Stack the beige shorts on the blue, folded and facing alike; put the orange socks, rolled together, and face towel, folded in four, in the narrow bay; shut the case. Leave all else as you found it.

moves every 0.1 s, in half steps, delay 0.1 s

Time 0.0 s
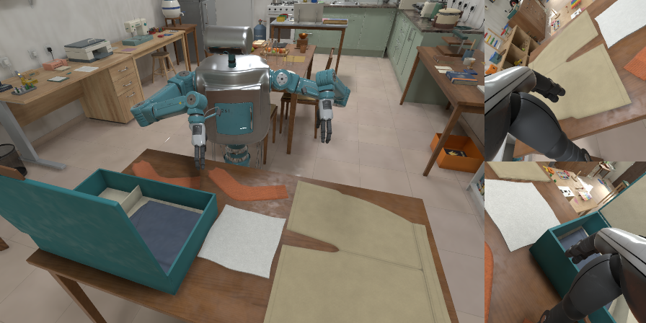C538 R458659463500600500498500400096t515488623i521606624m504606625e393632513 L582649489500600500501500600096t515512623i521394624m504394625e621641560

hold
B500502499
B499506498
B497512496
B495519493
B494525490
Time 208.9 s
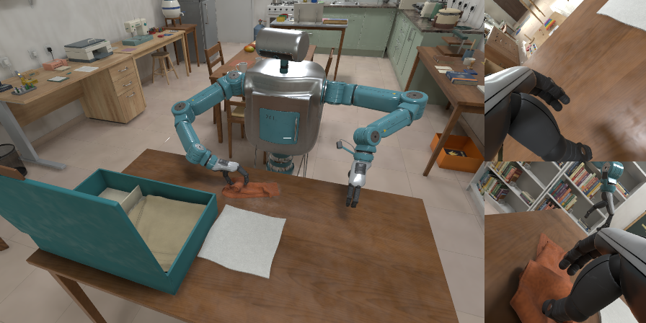C538 R493693465536593491590463479049t515515624i521578625m504580625e430646536 L595677421500600500534500594064t515493624i521414625m504414626e664619484

R501504501t500502500i500498500m500499500
Rt500498500i500501500m500498500
Rt500502500i500497500m500496500
R500504500m500495500
Rt500503500m499500500
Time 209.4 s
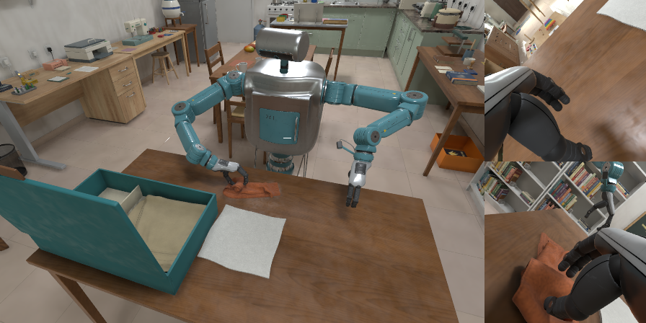C538 R493694465536593491590462479040t515520624i521574625m504575625e430646536 L595677421500600500534500594064t515493624i521414625m504414626e664619484

Rt501508499i500494499m500498500
Rt501514497i500491498m500496499
Rt501511498
Rt500510498i500493499m500495499
hold
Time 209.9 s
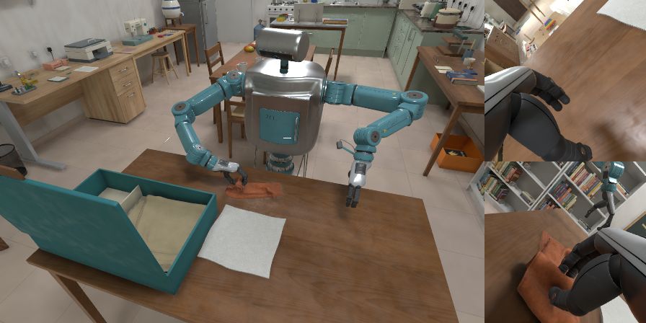C538 R493694465537593491590462479020t516533622i521565624m504570624e430646536 L595677421500600500534500594064t515493624i521414625m504414626e664619484

Rt500506499i500495500m500496500
Rt501506499i500495499m500496500
R499502501t501506499i499494499m500496500
Rt501507498m500496499
Ri500494498m500496499
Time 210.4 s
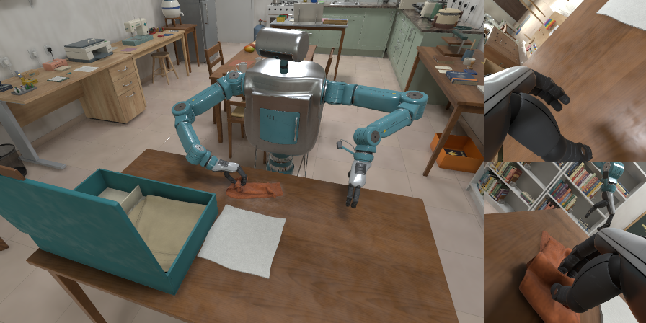C538 R493694465537593491590462479010t516537622i521560624m504565624e430646537 L595677421500600500534500594064t515493624i521414625m504414626e664619484

Rt501507498i500494498
hold
Rt501508498m500497500
Ri500494499
hold
Rt501509497i500493498m500496499
Ri499492498
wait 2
Rt501510497i500492497m500496499
hold
Rt501511497
hold
Ri499492497m500496498
hold
R501492499504500510500t501511496
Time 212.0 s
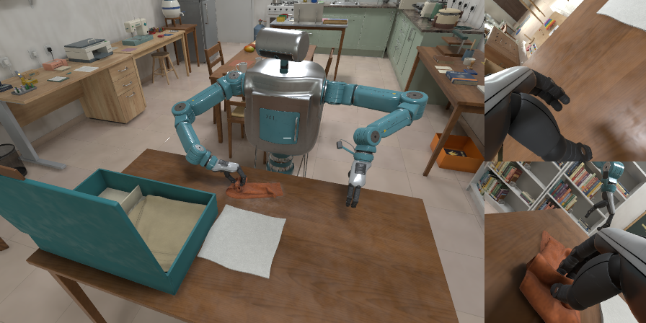C538 R493694465537593491590462479007t516538623i521558625m504561625e430646537 L595677421500600500534500594064t515493624i521414625m504414626e664619484

R503478500506500524500
R504470499507500531500
R504468499507500534500
R504474499508500536500e510440469
R503478497508500536500e514442468
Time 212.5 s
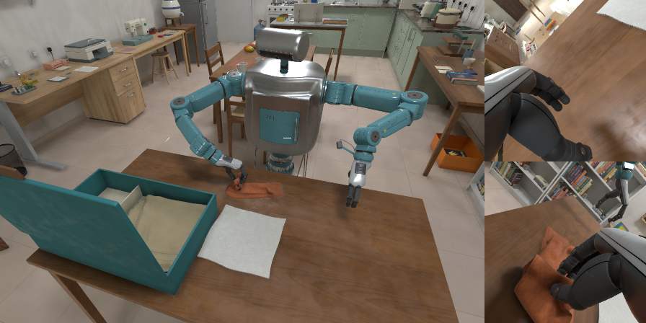C538 R492690465517598496596482477007t515538623i521558624m504561624e430637532 L595677421500600500534500594064t515493624i521414625m504414626e664619484

R503482497508500536500e520448466
R504486499508500536500e524454464
R506490500508498536500e530456462
R506492500508498539500
R504492499508498539500
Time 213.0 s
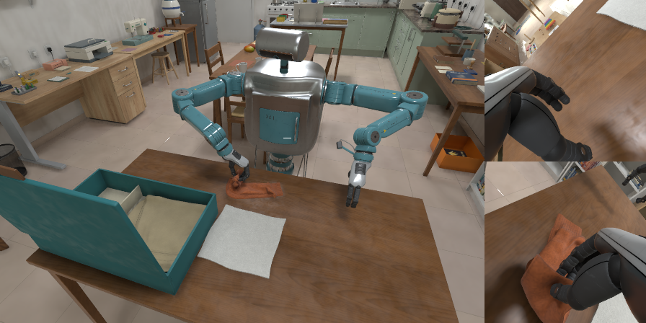C538 R492685465485599504596515477007t515537623i521558624m504560624e435624523 L595677421500600500534500594064t515493624i521414625m504414626e664619484

R504492499508498539500
R504496499508498536500
R504498499508498536500
R504498499508498539500
R506500500508498539500e561474463
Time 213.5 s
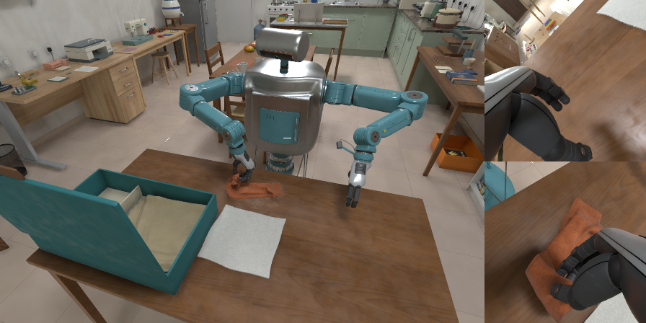C538 R492684465453588510586548481007t515537623i521558624m504560624e447615513 L595677421500600500534500594064t515493624i521414625m504414626e664619484

R507502499507498537500
R506506500507498537500
R506508500507496537500
R507510499505496538500
R507512499505496538500
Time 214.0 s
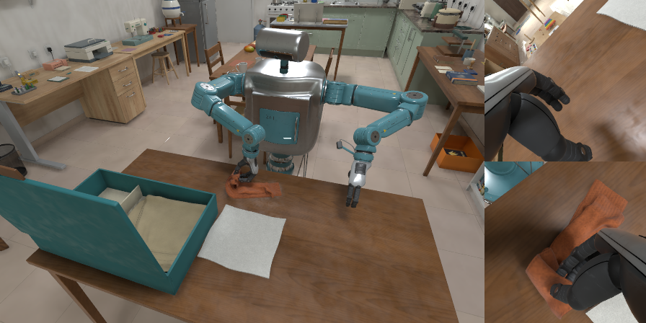C538 R492684465426566515565575488007t515537623i521557624m504560624e462612504 L595677421500600500534500594064t515493624i521414625m504414626e664619484

R507514499507496537500
R507514499503496519500e535522488
R507514499499498493500e487524501
R506516500497498476500e461518508
R509518498496498471500e461510511
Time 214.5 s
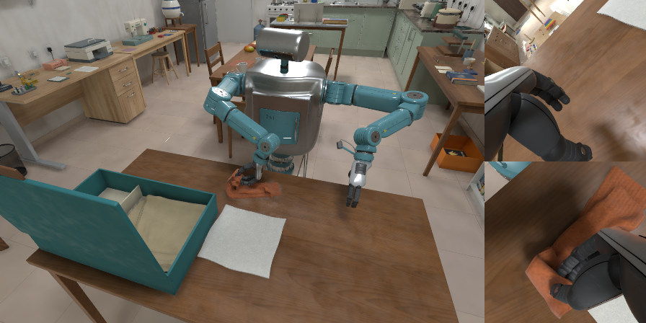C538 R494686465414549514549587492007t515537623i521557624m504560624e473616500 L595677421500600500534500594064t515493624i521414625m504414626e664619484

R510516496496498471500
R509512498497498473500
R507512499497500473500
R504510499496500474500
R504506499497500481500
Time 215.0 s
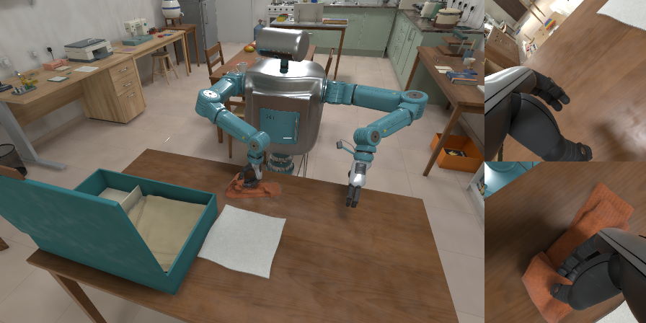C538 R496691464429569511569572490006t515538623i521558624m504560624e463619503 L595677421500600500534500594064t515493624i521414625m504414626e664619484

hold
hold
hold
hold
R500502500499500490500
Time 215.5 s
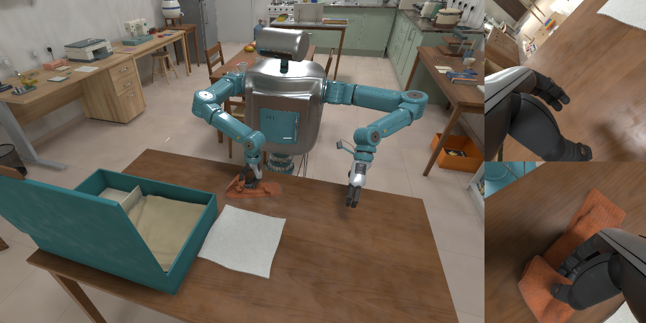C538 R497692464435575510574566489006t515538623i521558624m504560624e460620505 L595677421500600500534500594064t515493624i521414625m504414626e664619484

R500502500498498483500t501510497i500493498m501497500
R503502500497498479500t501508498i500494499m501498500
R506500500497498479500t501507498i500495499
R508500500498496480500t500503499i500497499m500499500
R508500500498496480500t500498500i500501499m500501500
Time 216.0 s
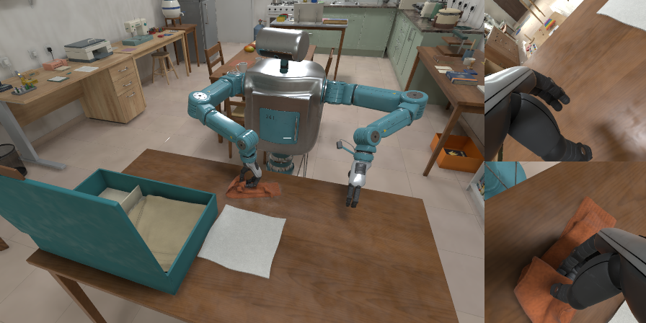C538 R498693464447585507584553489007t516538623i521558625m505561625e454622507 L595677421500600500534500594064t515493624i521414625m504414626e664619484

R510500499497498479500t500491501i500507500m500505500
R511500498497498479500t500494501i500504500m500502500
R514500498498498477500t500490500i500508500m500506500e482510510
R517498498497500476500t500495500i500503500m500502500
R520496498497500476500t500493500i500506500m500506500
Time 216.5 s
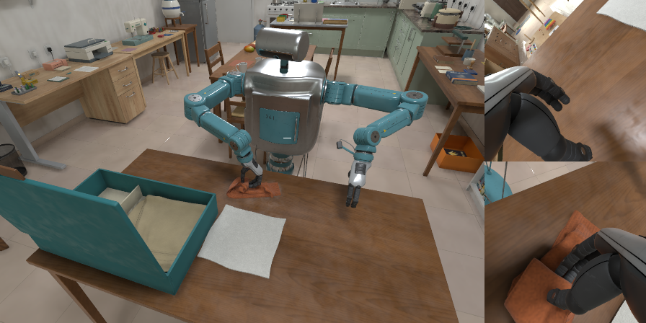C538 R502693463464593504593536490024t515528624i521566625m504566625e449626511 L595677421500600500534500594064t515493624i521414625m504414626e664619484

R523496498498500474500t500498500i500502500m500502500
R523498498498500474500t500495500i500506500m500506500
R521498497497500476500t500498500i500503500m500503500
R521498497498500477500t500495500i500505500m500505500
R520498498498500477500t500498500i500502500m500502500
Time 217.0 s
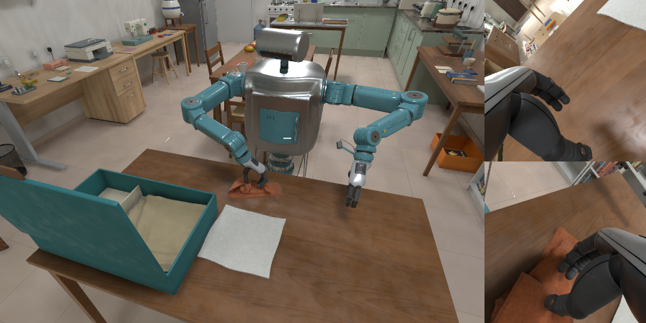C538 R509692462486599501598514489036t515522624i521572625m504572625e445631514 L595677421500600500534500594064t515493624i521414625m504414626e664619484

R517498498498500480500t500496500i500504500m500504500
R516498499497500481500i500502500m500502500
R516498499497500481500t500496500i500504500m500504500
R516500499498500480500i500502500m500502500
R514502498499500482500t500497500i500503500m500503500
